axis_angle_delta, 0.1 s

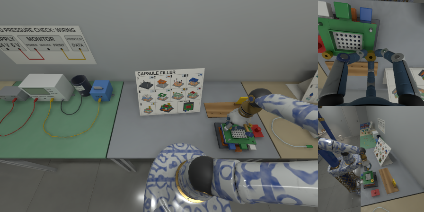R 306 -233 133, 1 -1 -100, 47 88 -1, 21, tips 0 -18 147, 16 9 146, -16 10 146. Base. Head 0 55. Camera 12 150 751, 57 0 -82, 0 -100 0

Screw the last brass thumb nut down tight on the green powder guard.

position: -2.8 0.3 -0.1; rotation: 0.00 0.02 1.00 17.8; gripper: 0.7; thumb: 0.0 1.2 -0.5; index: -1.2 -0.7 -0.6; middle: 1.3 -0.9 -0.7
base: 0.0 0.0 0.0
